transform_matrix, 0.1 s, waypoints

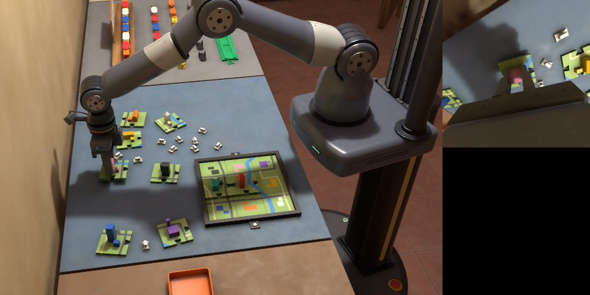R 676 -103 885, 0 0 -100, -34 -94 0, 23. Base. Camera 753 916 1768, -27 -71 -64, -93 36 -1
matrix: 0.941 -0.338 0.001 0.676 -0.338 -0.941 0.002 -0.103 0.000 -0.002 -1.000 0.885; gripper: 0.023
base: 0.000 0.000 0.000

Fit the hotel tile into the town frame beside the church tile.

matrix: 0.805 -0.593 -0.006 0.611 -0.593 -0.805 0.004 -0.084 -0.007 0.000 -1.000 0.926; gripper: 0.000
base: 0.001 0.000 0.001
